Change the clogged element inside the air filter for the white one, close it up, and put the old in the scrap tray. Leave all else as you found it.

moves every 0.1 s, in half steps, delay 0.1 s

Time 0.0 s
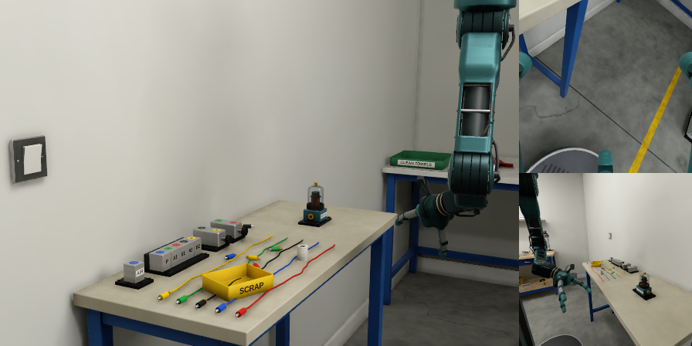C510 R616611683510559580598509481148t500416653i573542653m427542653e606553577

hold
R491492505498498501500t500506500i495497500m505497500
R475482513496494502500t500512500i490494500m510494500
R456466523496490505500t500511500i490494500m510494500
R437452531493486508500t500509500i491495500m509495500
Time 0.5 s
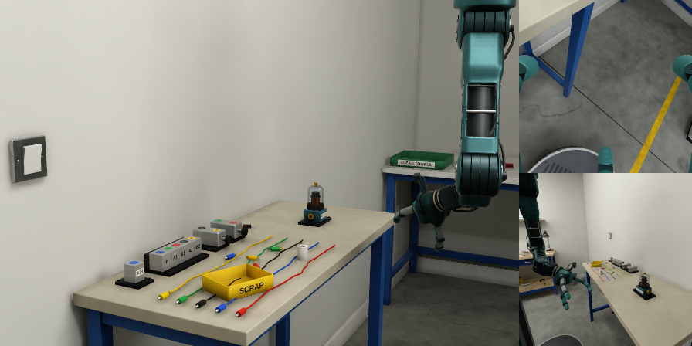C510 R610607686505561579598511485131t500426653i564537653m436537653e613554576

R425444538493482508500t500506500i491495500m509495500
R420440540492480506500t500505500i491495500m509495500
R418440541490480507500t500505500i491495500m509495500
R418442541490482510500t500507500i491495500m509495500
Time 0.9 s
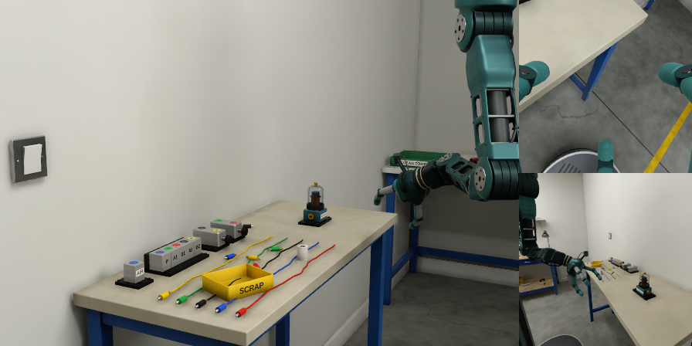C510 R593594694491565575599515498110t500434653i554531653m446531653e625558585

R420442540490482510500t500508500i491495500m510495500
R419440539491480509500t500508500i490494500m510494500
R419440539491480509500t500508500i490494500m510494500
R420442540491482509500t500508500i492495500m504498500
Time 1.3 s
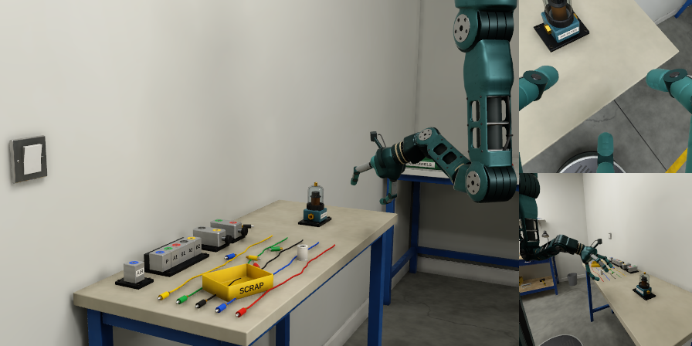C510 R575582702477569568597522510087t500443653i543525653m458524653e624563604

R424442540490482507500t500508500i496497500m504497500
R427446537490482507500t500508500i497498500m503498500
R437454531492484506500t500500499i498499499m502499499
R451464524494488506500t500510498i485492496m515491496
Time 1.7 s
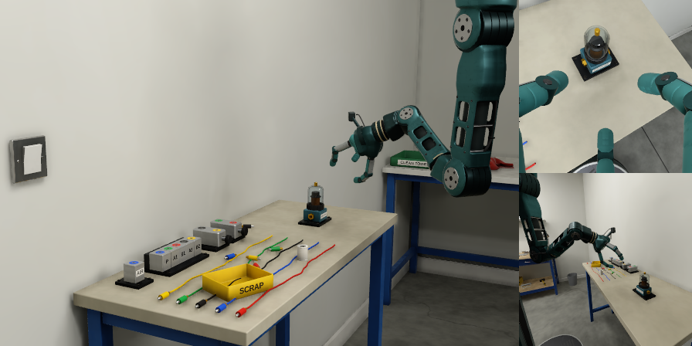C510 R559570710465572560594528521074t500452653i538522653m462522653e617563624

R469476514496492505500t500503500i499500500m501499500
R487490505499496503500t500505501
R500498500t500501501
Rt500501500
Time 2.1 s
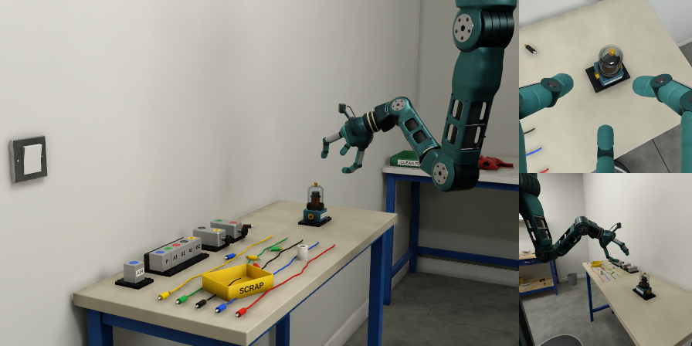C510 R555567712462573557592530524067t500457653i536521653m464521653e615562630

hold
hold
B502500499
B511500494
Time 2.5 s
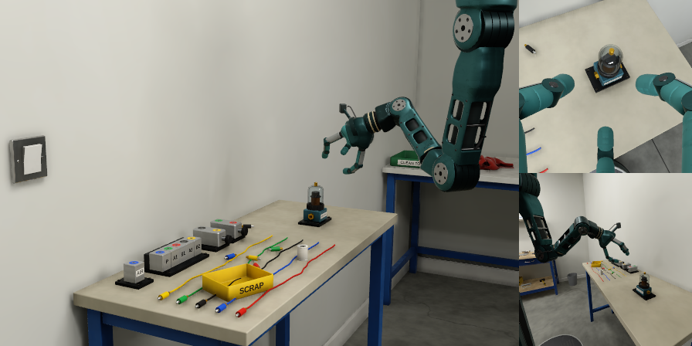C510 R555567712462572557592530524068t500457653i536521653m463521653e615562629

B525500486
B540499478
B548499474
R488506507 B548499475
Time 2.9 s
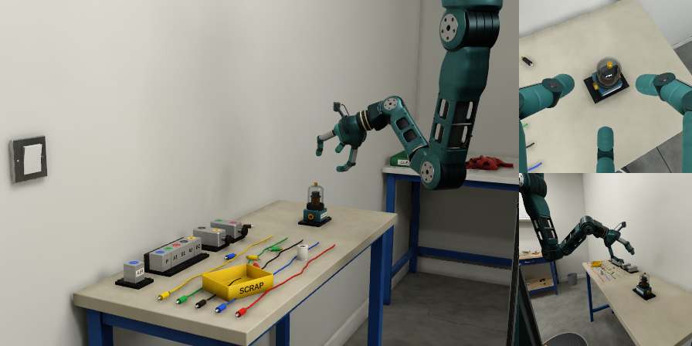C510 R547567721465572560594530518068t500457653i536521653m463521653e602562635

B539499480
R506498499 B524500487
hold
R516492492
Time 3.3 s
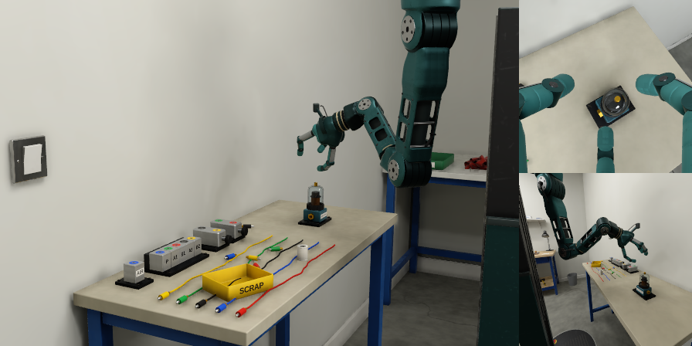C510 R539568730468573561595529514068t500457653i536521653m463521653e591562641

hold
hold
hold
hold
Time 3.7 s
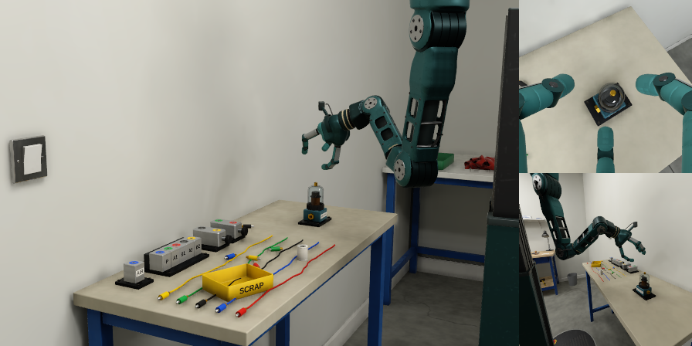C510 R541567728468572561594530514068t500457653i536521653m463521653e592562640

hold
hold
hold
hold
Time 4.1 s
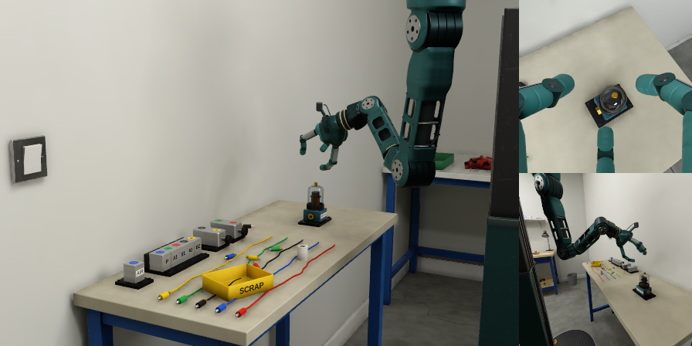C510 R541567728468572561594530514068t500457653i536521653m463521653e592562640

R496506505491512500500t500501500i498499500m502499500
R496512509481522499500t500506499i492496498m508496498
R498512513477526499500t500502500i499500500m501499500
R501512511477526499500
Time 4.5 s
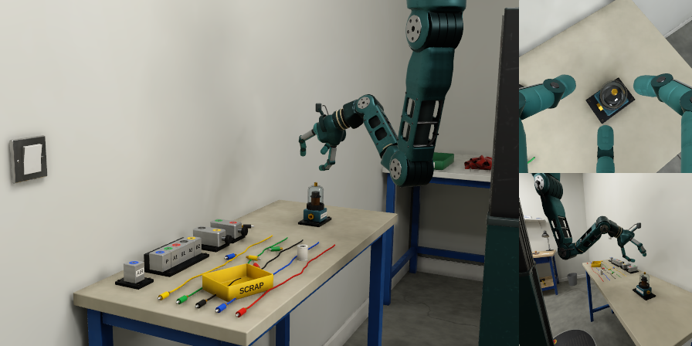C510 R541569730476579556595530499059t500461652i532519652m468519652e590562643

R500510509478526501500
R500512509478526501500
R498512510477526499500
R497514511477526499500
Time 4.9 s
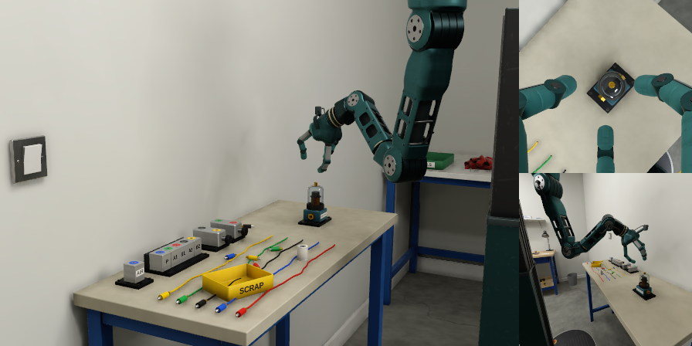C510 R541572732486588545593528475065t500459652i535520653m465520653e587560649

R499512512477526499500
R501512511477526499500
R501512511478526501500
R499512512478526501500
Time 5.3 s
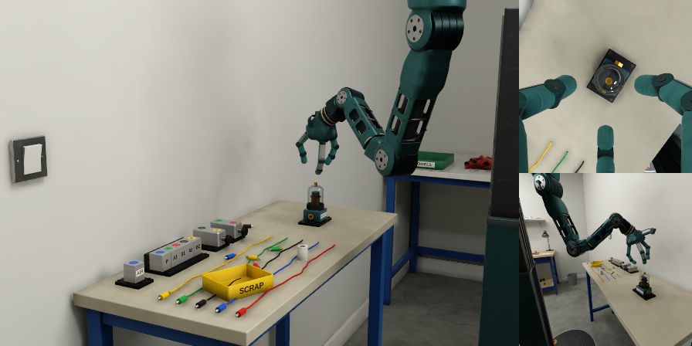C510 R541575734494595531586521453065t500459652i535520653m465520653e583557656

R498512510477526499500
R499512512477526499500
R499514512478526501500
R501514511478526501500
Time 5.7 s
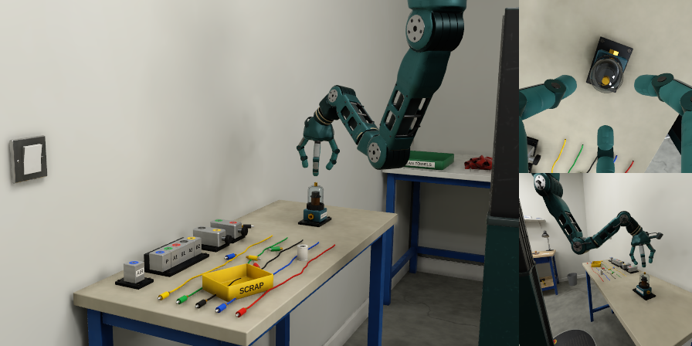C510 R541578736498599514574511434065t500459652i535520653m465520653e579553663

R501512511477526499500
R501510511479524500500
R499506507488514499500
hold
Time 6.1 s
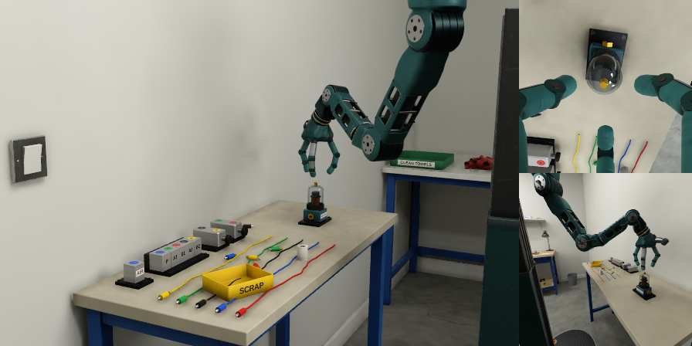C510 R541581738500600500563500422065t500459652i535520653m465520653e577550669

hold
R501500497
R502504499500500500500i499500500m501500500
R500520500t500505499i493496498m507496498
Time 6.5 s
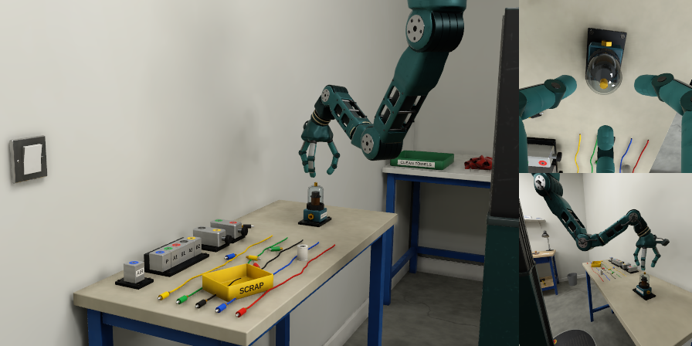C510 R541581737500600500563500422065t500459652i535520653m465520653e577550669

R498540501500502500500t500502500i498499500m501499500
R498556501t500507499i491495498m509495498
R498562501500504500500t500499501i502501501m498501501
R500564500
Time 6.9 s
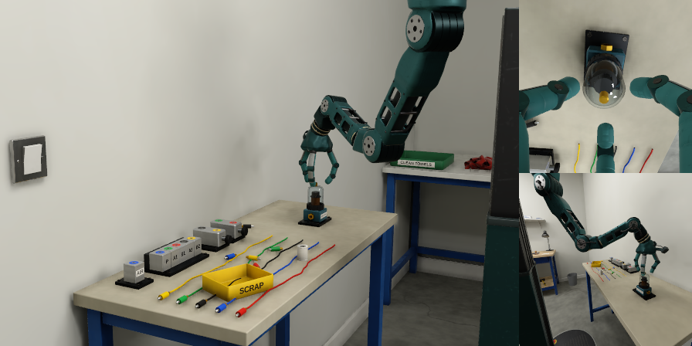C510 R541592738500600500561499421052t500464652i529517651m471517651e578551666

R500560500501504502500
R500548500
R500536500t500504500i497498500m503498500
R500520500502500499500t500510500i492495500m508495500
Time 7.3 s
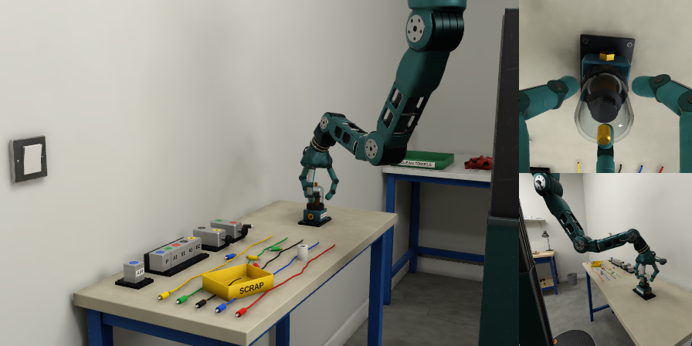C510 R541603738500600500560500420059t500462653i533519653m467519653e579553664

Rt500505499i495497499m505497499
Rt500516495i481489493m519489493
Rt500526488i469482482m531482482
Rt500535482i461477473m538478473
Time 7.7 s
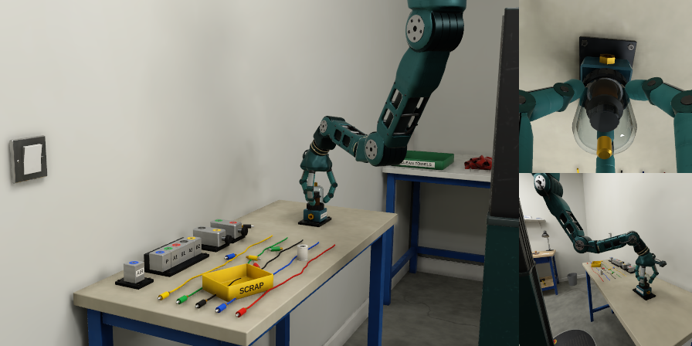C510 R541604738500600500560500420043t500469652i525515651m475515651e579553664

hold
Ri463479474
Rt500533483
R499496498500492500500
R499498498500454500500
R499498498500412500500
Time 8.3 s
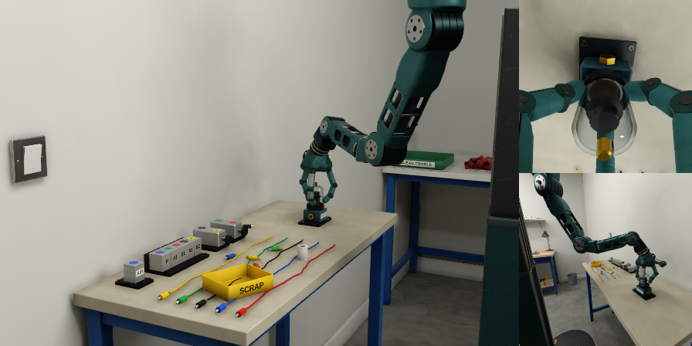C510 R541604738500600500564500424042t500469652i525514651m475514651e579552665

R502496499500392500500
R499496498498386501500
R499498498498386501500
R499496498500388500500
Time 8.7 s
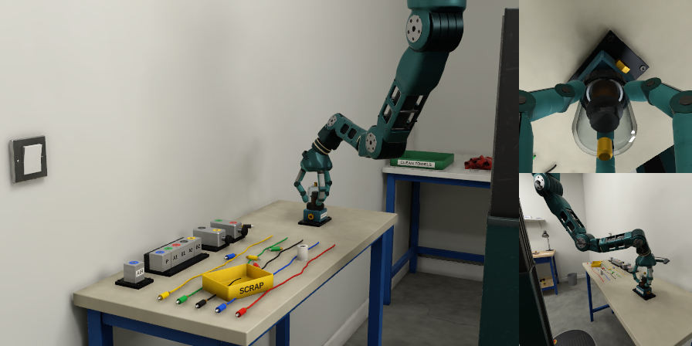C510 R541604738500600500600500492042t500469652i525514651m475514651e580546676

R499496498500388500500
R499496498500396500500
R498496496498434501500
hold
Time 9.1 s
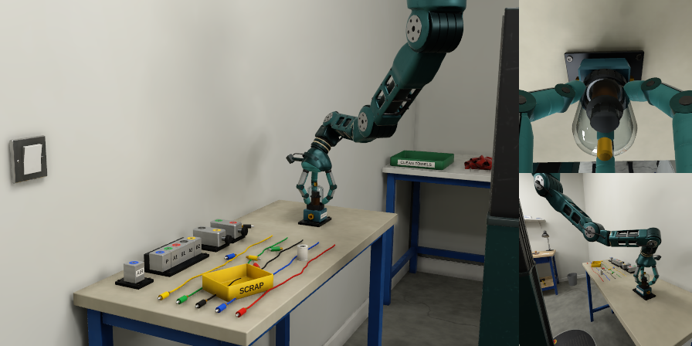C510 R541604738499600500577500563042t500470652i525514651m475514651e575533688

R500496496499496498500
hold
Ri463478474m536478475
R501498497500500500500
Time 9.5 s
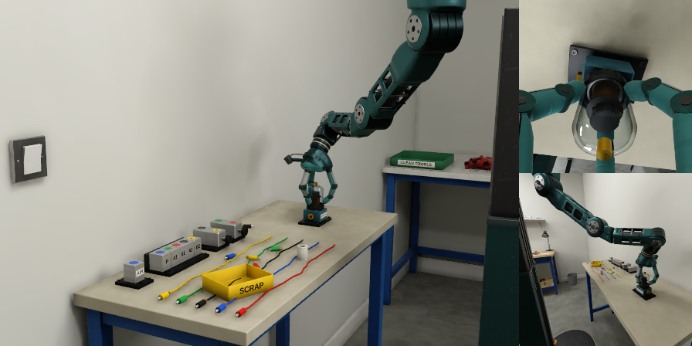C510 R541604738500600500574501567042t500470652i525515651m475514651e575532689

hold
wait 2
R498498496t500528486i468480479m532480480
Rt500512496i485491494m515491494
R500496496502502499500t500499500i500500501m500500501
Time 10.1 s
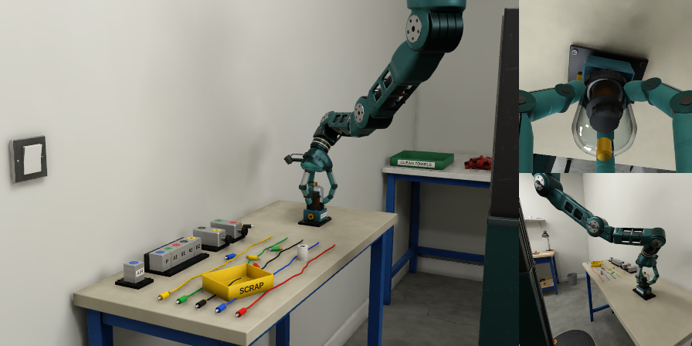C510 R541604738499600499574501568042t500470651i525515651m475515651e575531689

R498496496502510499500t500499500i501500500m499500500
R498500496502548499500t500499500i501500500m499501500
R499500498500590500500t500498500i501500499m499500499
R501500497500610500500t500497500i502501499m499500499
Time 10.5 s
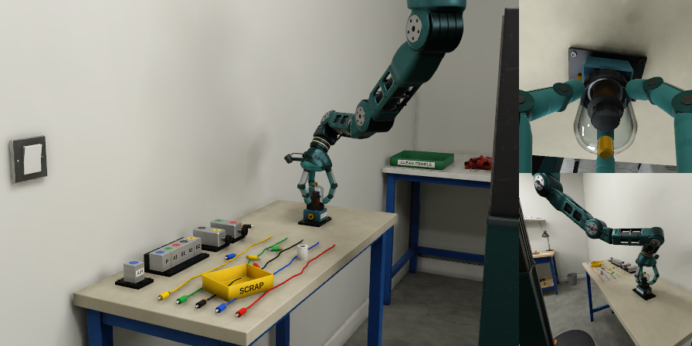C510 R541603738500600500587500549048t500468652i528516652m472516652e578539683

R502500499500614500500t500498500
R502502499500614500500
R500500500503614501500t500502501i499500501m500500501
R498500501503612501500t500504500i498499501m502499501
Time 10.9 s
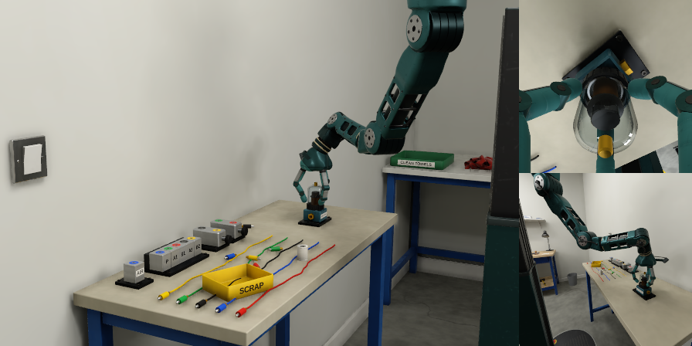C510 R541603738500600499595499468051t500465652i529517651m471517651e580550669

R498498501503604501500t500504500
R497498499502564499500t500501500m501499500
R499500498500516500500t500507498i492496497m508496497
R502502499500458500500t500513495i484491493m516491493
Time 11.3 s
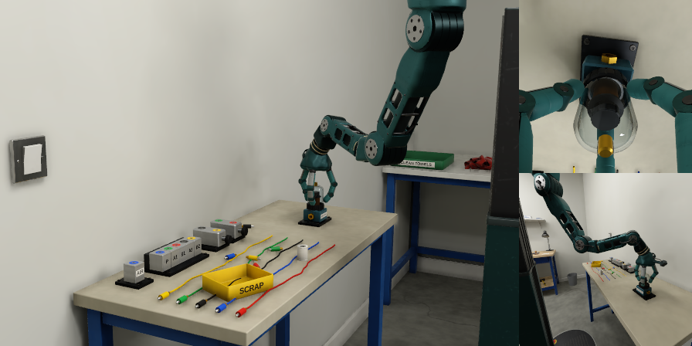C510 R541603738500600500561500420048t500468652i528516652m473516652e579552664

R502500499500412500500t500517493i479488490m520489491
R502500499500392500500t500516494
R500500500500388500500i481489492
R500498500500388500500
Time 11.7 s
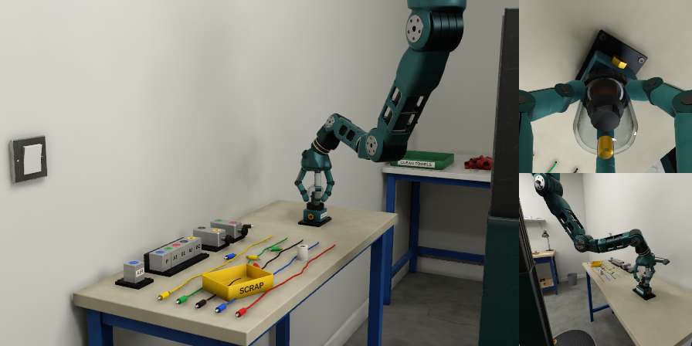C510 R541603738500600500596500471044t500469652i526515651m475515651e580548672

R500498500498388501500t500512496i486492494m514492494
R500498500498388501500t500504499i495497499m505497499
R500498500500404500500t500499500i501500500m499500500
R497498499500482500500t500499500
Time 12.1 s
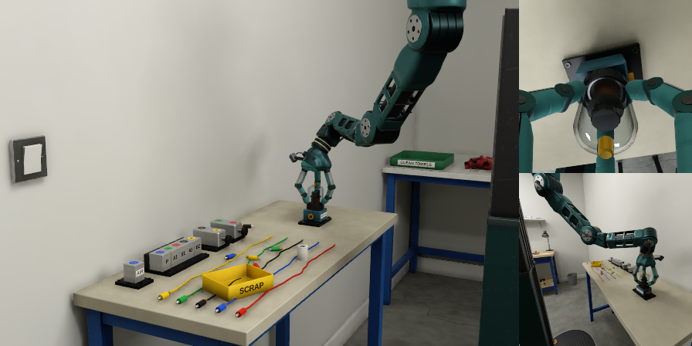C510 R541603738500600500586500551045t500469652i527516652m474515651e576536686

R500500500500564500500t500498500i501501500m499501500
R502500499500604500500t500498500i502501500m499501500
R501498497500612500500t500498500
R499500498500612500500t500498500
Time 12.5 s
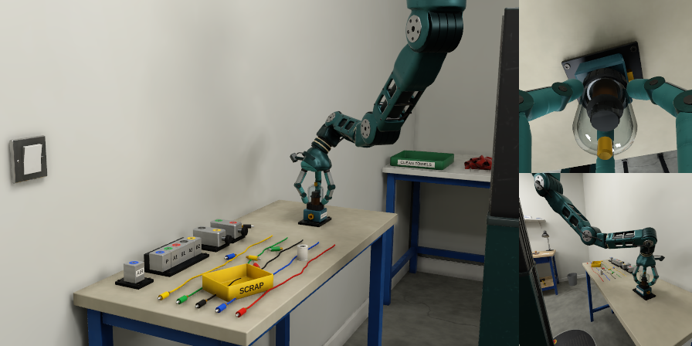C510 R541603738500600500600500509050t500466652i529517652m472516652e580546675

R497502499500612500500t500502501i499499501m501499501
R497500499502610499500t500504501i497498501m502499501
R497498499503602501500t500504500
R497500499503566501500t500504498i494497498m506497498
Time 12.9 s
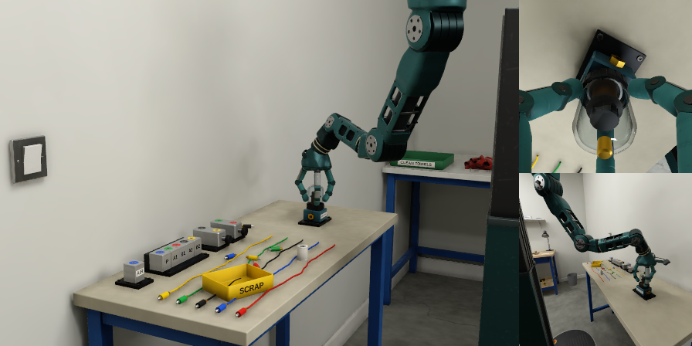C510 R541603738500600500574500433048t500467653i528516653m472516653e579552665

R500500500500516500500t500510496i487492495m514492495
R502500499499458498500t500515494i481489491m519489491
R502500499500412500500t500516495i480488491m520489491
R502500499500392500500t500516494i480488490
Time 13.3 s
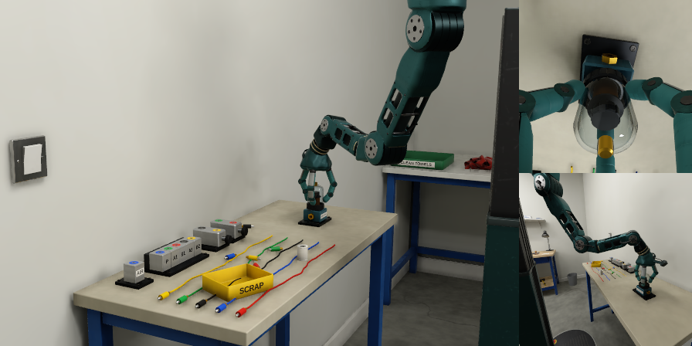C510 R541603738501600500576500435044t500469652i526515652m475515652e580551667

R502498499498388501500
R500498500498388501500m520489491
R500500500498388501500t500512496i485491494m515491494
R500498500500388500500t500504499i495497498m505497498
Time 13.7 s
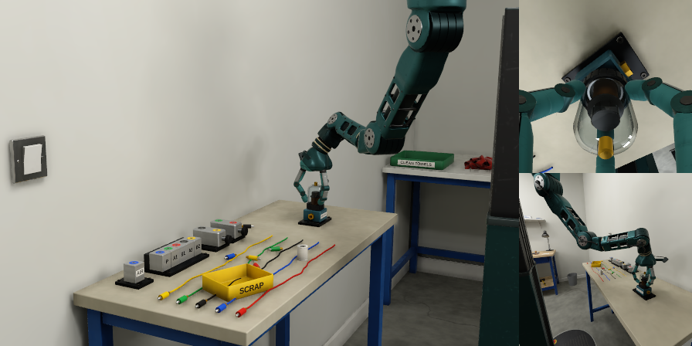C510 R541603738500600500599500512044t500469652i526515652m474515652e579542679

R499498498500404500500t500499500i501500500m499500500
R499498498500480500500t500499500i501501500
R500500500500562500500t500498500i501501500m499501500
R502500499500604500500t500497500i502501500m499501500
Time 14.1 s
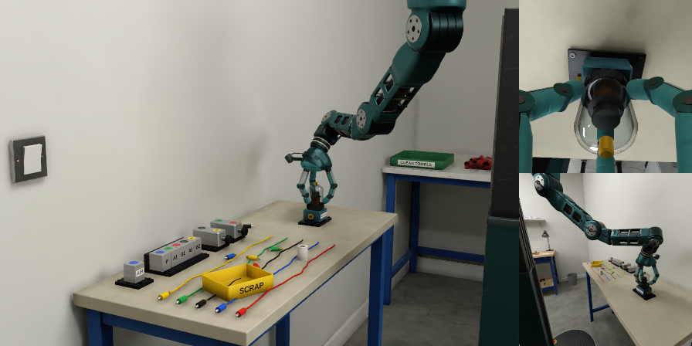C510 R541603738500600500588500548048t500468652i528516652m472516652e578540682

R501498497500612500500t500497500i502501500m498501500
R499498498501612502500t500497500i502501500
R497500499501612502500t500502500i498499500m502499500
R497502499500612500500t500504500i496498500
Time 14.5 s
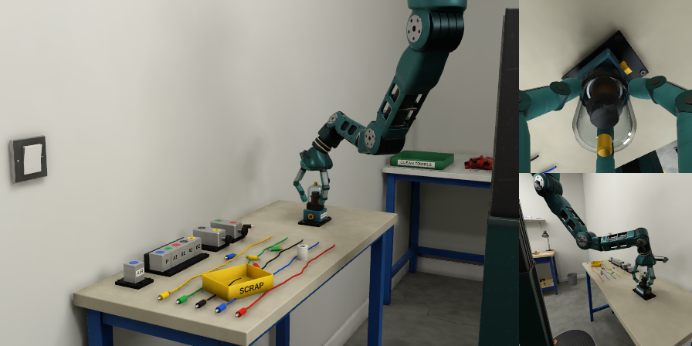C510 R541603738500600500595500468053t500464652i530517652m471517652e580550669

R498500501500604500500
R497498499503564501500t500501500i501500500m500500501
R497500499503524501500t500505498i493496497m508495497
Rt500511496i484491493m517490493
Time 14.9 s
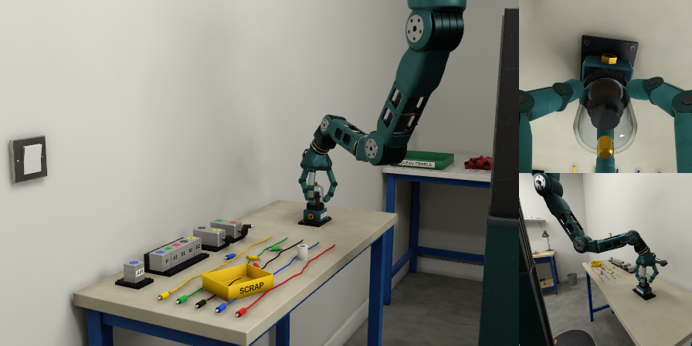C510 R541603738499600501560501420048t500467652i528516652m472516653e579553664

Rt500516494i478487490m522487489
R500500500499492498500m521488490
R502500499499454498500
R502500499499412498500
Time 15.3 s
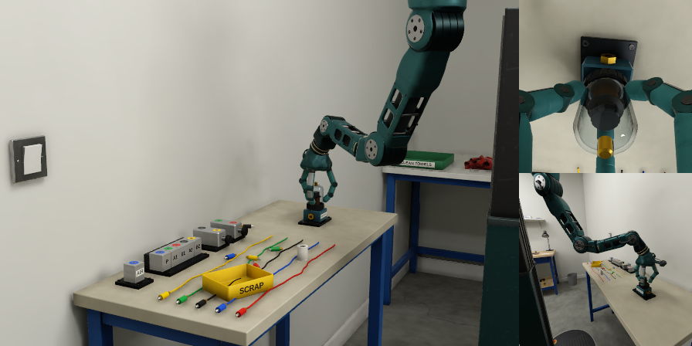C510 R541603738500600500564500423044t500469651i526515651m475515652e579552665

R502500499500392500500i480488491m520489491
R502500499498388501500
R500498500498388501500
R500498500500388500500t500511497i485491494m515491494
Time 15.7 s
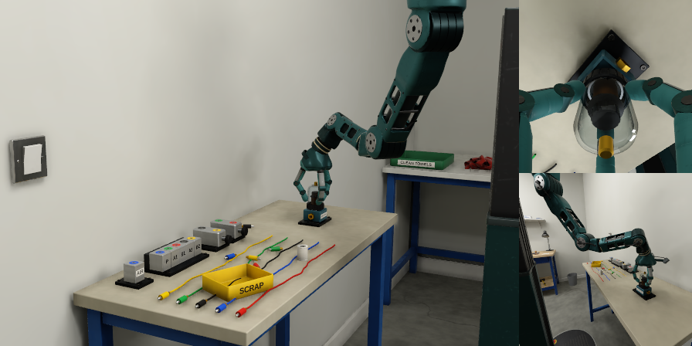C510 R541603738500600500600500492044t500469651i526515651m475514652e580546676

R500498500500388500500t500504499i495497498m505497498
R500498500500404500500t500499500i501500500m499500500
R500500500500480500500t500499500
R500500500500564500500t500498500i501501500m499501500
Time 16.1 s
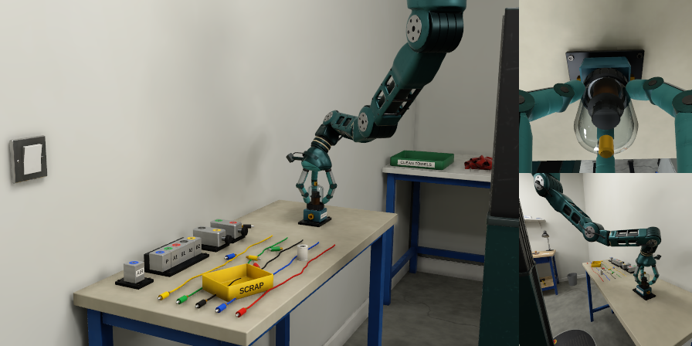C510 R541603738500600500581500558047t500468651i528516652m473516652e577536685

R499500498500604500500t500498500i502501500m499501500
R499498498500612500500t500498500
R499500498500612500500
R499500498500612500500t500501501i499499501m502499500
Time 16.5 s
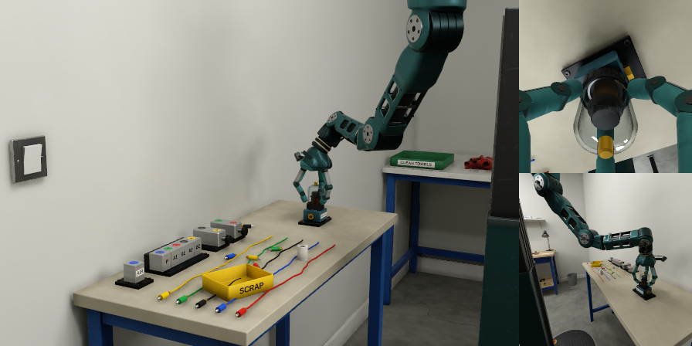C510 R541603738500600500599500488051t500466651i529517652m472516652e580548672

R497500499500610500500t500503501i497498501
R498500501503604501500
R498500501503566501500i497498499m503498499
R499500498500516500500t500508497i489494496m512493496
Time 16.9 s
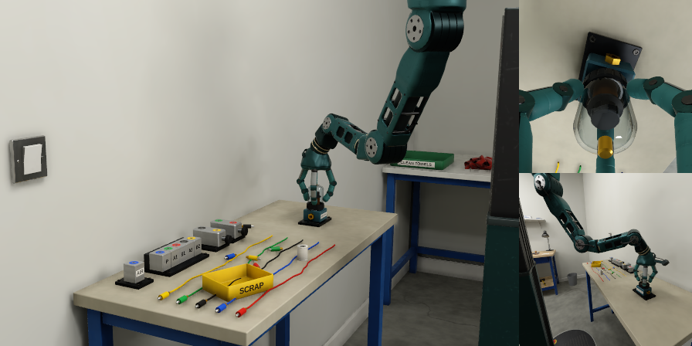C510 R541603738500600500563500422048t500467653i528516653m473516652e579552664

R501500497499456498500t500514494i481489491m519489491
R502500499499412498500t500516493i479488490m521488490
R500500500500392500500m519489491
R500498500499388503500t500515495
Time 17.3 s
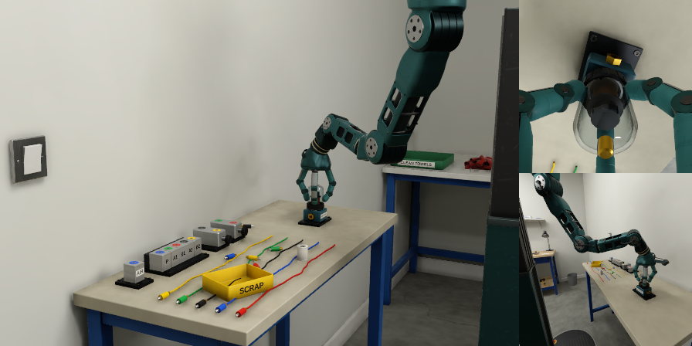C510 R541603738501600500588499452043t500469651i526515652m475514651e580550669

R500498500498388501500
R500498500498388501500t500511496i485491494m515492494
R500498500500388500500t500504499i495497499m505497499
R498498501500404500500t500499500i501500500m499500500
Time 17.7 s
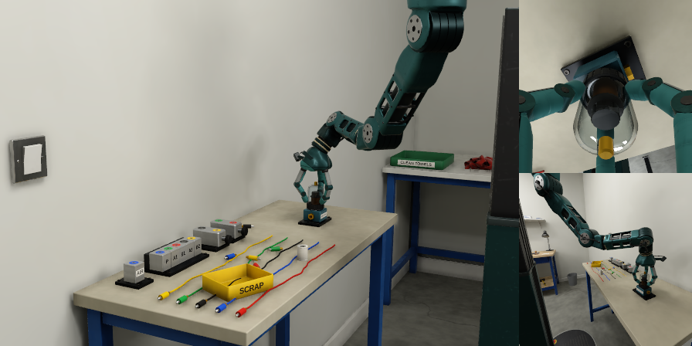C510 R541603738500600500594500533044t500469651i526515652m475514651e578539683

R497498499500480500500t500499500
R500500500500564500500t500498500i501501500m499501500
R502500499500604500500t500498500i502501500m499500500
R499498498501612502500t500498500i502501500
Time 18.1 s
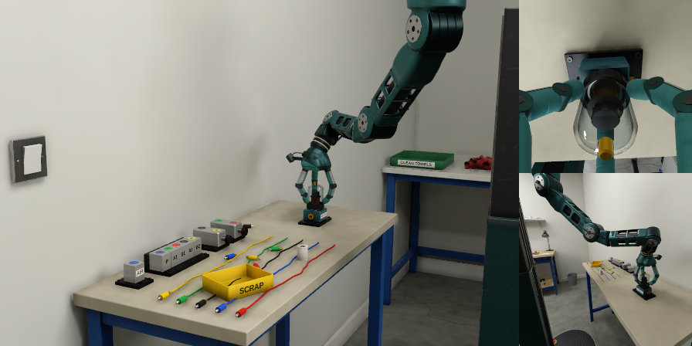C510 R541603738501600500596499529049t500467652i528516652m472516652e579543679

R499500498501612502500
R499500498500612500500t500501500i498499500m502499500
R497500499500612500500t500503500i497498500
R497500499503604501500t500503500
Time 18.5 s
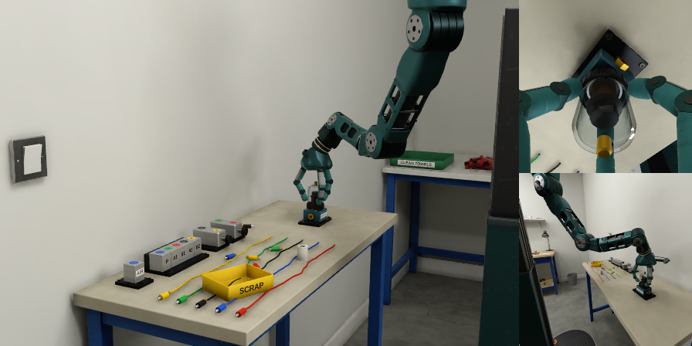C510 R541603738500600499586499448049t500466652i529517652m473516652e580551667

R497500499503564501500t500503500m499500500
R500500500500516500500t500504499i493496498m508496498
R502502499499458498500t500510497i484491494m516491494
R502502499499412498500t500516494i477487489m522487489
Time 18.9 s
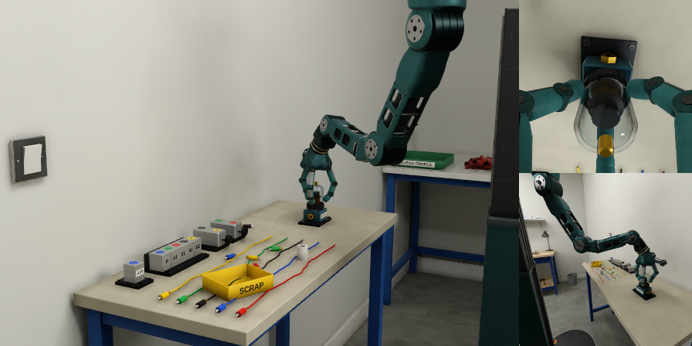C510 R541603738500600500564500423046t500468652i527516652m474515652e579552665

R500500500500392500500m521488490
R500500500498388501500i479488490m520489491
R500500500498388501500
R500500500498388501500t500511496i484491493m515492494
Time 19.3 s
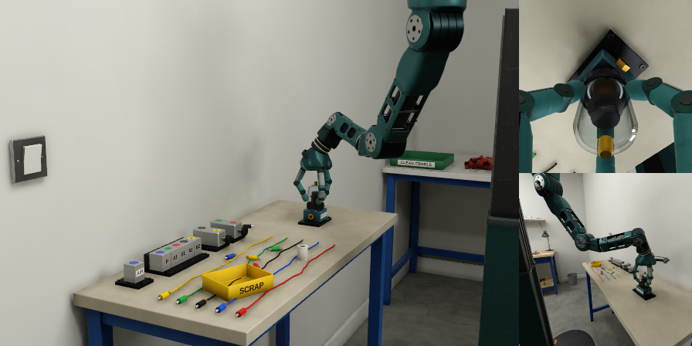C510 R541603738500600500600500491043t500469651i526515652m475514652e579546676

R498498501500388500500t500504499i494497498m505497498
R498498501500402500500t500499500i501500500m499500500
R497498499498480501500t500499500
R500500500500564500500t500498500i501501500m499501500
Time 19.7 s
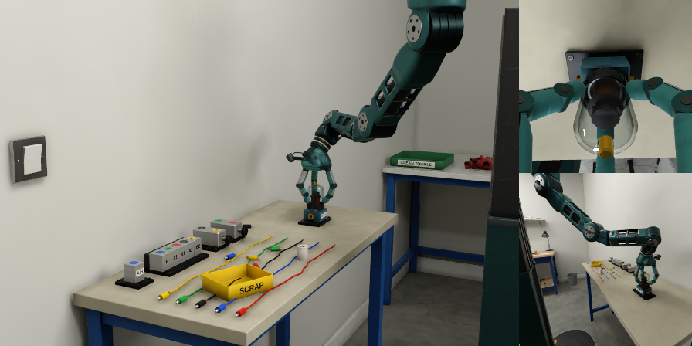C510 R541603738500600500581500559047t500468652i528516652m473515652e576536686

R502500499500604500500t500498500i502501500m499500500
R501498497501612502500t500497500m499501500
R499500498500612500500i502501500
R497502499500612500500t500501501i498499500m502499500
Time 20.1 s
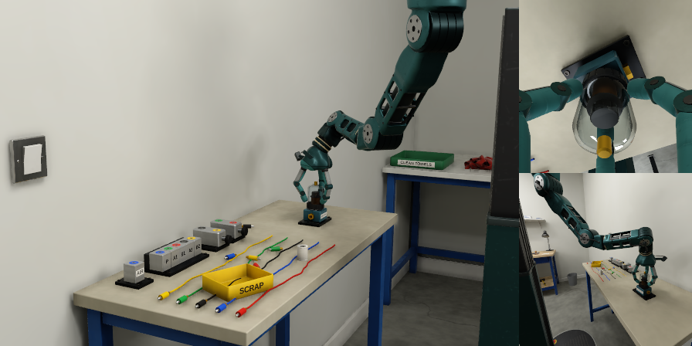C510 R541603738500600500599500488051t500465652i529517652m472516652e580548672

R497500499502612499500t500503501i497498500
R499500498502604499500
R497498499503564501500t500501500i499500500m501500500
R498498501501524502500t500506498i492495497m509495497
